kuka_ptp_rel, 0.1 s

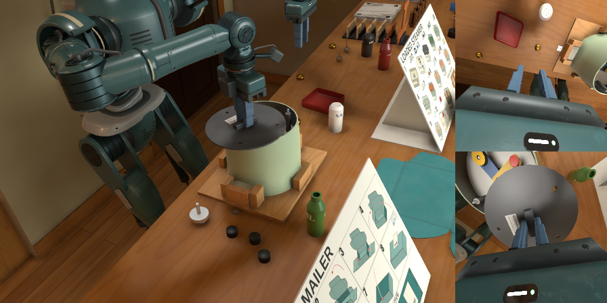R joints 102 36 -94 100 -80 91 -2, 459 -136 238, 0 1 -100, 91 -41 0, 15. L joints 106 58 -94 108 -79 97 -130, 426 268 256, -1 1 -100, 0 -100 -1, 30. Torso joints 394. Base. Camera 883 -836 761, -45 66 -60, 86 50 -10

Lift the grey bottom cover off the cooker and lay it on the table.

R: PTP_REL {A1 -0.44, A2 3.35, A3 -0.56, A4 -0.54, A5 -0.75, A6 0.24, A7 1.71}
R: GRIP(0.4)
